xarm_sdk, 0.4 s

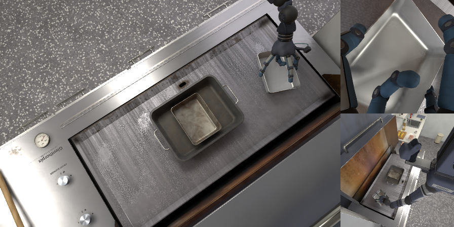R 468 81 178, 60 -24 -77, -37 -93 0, 148, tips 0 -71 148, 86 0 147, -1 93 143, 21 0 94. Base. Camera 570 -598 1275, -19 13 -97, 56 83 0
arm.set_servo_cartesian([468.4, 80.9, 178.5, 179.8, -40.0, -21.4])
arm.set_gripper_position(839)
arm.move_thumb(0.0, -70.8, 148.0)
arm.move_index(85.7, 0.0, 146.7)
arm.move_middle(-0.5, 93.4, 142.6)
arm.move_ring(20.6, 0.0, 94.3)
base.move(0.0, 0.0, 0.0)

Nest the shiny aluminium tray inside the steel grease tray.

arm.set_servo_cartesian([468.6, 80.7, 232.8, 179.8, -40.0, -21.4])
arm.set_gripper_position(753)
arm.move_thumb(0.0, -56.8, 149.8)
arm.move_index(85.6, 0.0, 146.8)
arm.move_middle(-0.3, 71.9, 150.6)
arm.move_ring(20.6, 0.0, 94.4)
base.move(0.0, -0.1, 0.0)
